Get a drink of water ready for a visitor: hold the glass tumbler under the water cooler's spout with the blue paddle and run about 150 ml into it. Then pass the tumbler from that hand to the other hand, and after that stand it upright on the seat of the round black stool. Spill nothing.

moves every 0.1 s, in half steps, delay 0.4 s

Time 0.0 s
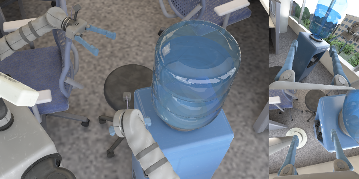C557 R501799400502590543596487523124e538762301 L476785486586507450453475415124e348809487

hold
R496500500500496504500
R492498501501492508500
R488498503505486515500
R484498502506482519500
R478500502508478525500
R472504499509474531500
R466510497510474537500
R464518494514476542500
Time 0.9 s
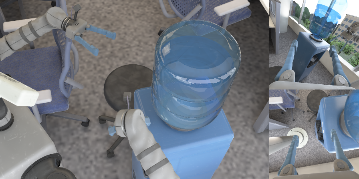C557 R500799400497590544596490526124e538763300 L476785486586507450453475415124e348809487

R463528492518480544500
R465538488521488546500
R469546489526496543500
R475552487530504539500
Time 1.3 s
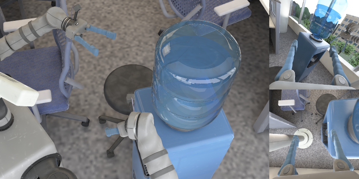C557 R496800400478586546592503538124e536767295 L476785486586507450453475415124e348809487

R481556490531512533500
R485556490531518527500
R491556493532522521500
R495554493531526515500
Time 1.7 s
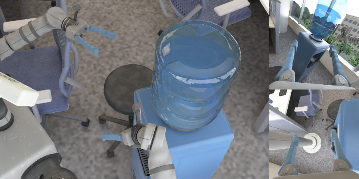C557 R490805399455573551586520547124e530774284 L476785486586507450453475415124e348809487

R498554496529530509500
R500552496528532505500
R504552498526534501500
R506552499524536498500
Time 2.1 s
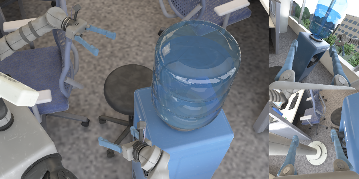C557 R487814397448555565585526545124e522776271 L476785486586507450453475415124e348809487

R508552501522538496500
R510552501523538494500
R512552501521540492500
R514554501517542492500
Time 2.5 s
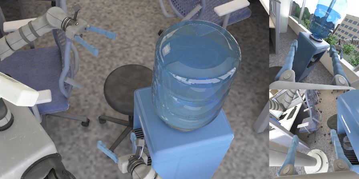C557 R487822397458542580590524535124e515775263 L476785486586507450453475415124e348809487

R516556502515546489500
R518558502511548487500
R520560502509550487500
R520560504507552487500
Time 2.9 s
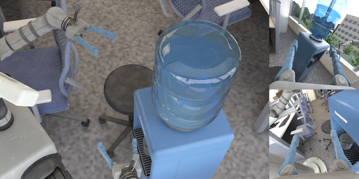C557 R488830398475531592596518520124e509781259 L476785486586507450453475415124e348809487

R521558506505552488500e410598511
R519558508503552488500e404602518
R523558510499552490500
R523558510497552490500
